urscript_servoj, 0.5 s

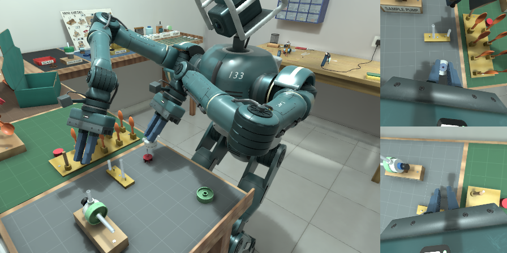R joints 124 32 -123 103 -92 49 53, 556 -103 86, 53 19 -83, 34 -94 0, 17. L joints 97 8 -83 123 -117 99 96, 368 -59 90, 58 -16 -80, -27 -96 -1, 18. Torso joints 243. Base. Camera 755 437 489, -65 -57 -51, -67 74 3
servoj([2.1618, 0.5620, -2.1384, 1.7991, -1.6094, 0.8479, 0.9286]) # right
rq_move(217) # right
servoj([1.6902, 0.1415, -1.4500, 2.1440, -2.0414, 1.7205, 1.6759]) # left
rq_move(214) # left
set_torso([0.243])
set_base([0.000, 0.000, 0.0000])

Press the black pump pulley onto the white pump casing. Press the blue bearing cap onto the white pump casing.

servoj([2.1656, 0.5626, -2.1351, 1.7974, -1.6021, 0.8525, 0.9227]) # right
rq_move(255) # right
servoj([1.6461, 0.1492, -1.5291, 2.1208, -2.1242, 1.6551, 1.6717]) # left
rq_move(255) # left
set_torso([0.241])
set_base([0.000, 0.000, -0.0001])
